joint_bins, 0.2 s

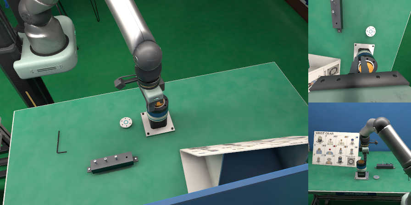R joints 31 42 -33 88 25 57 99, 384 -462 146, 0 0 -100, -16 99 0, 7. Torso joints 522. Camera 291 -962 827, 13 60 -79, 97 -23 -2

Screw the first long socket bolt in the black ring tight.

128 127 128 129 129 127 130 0 128
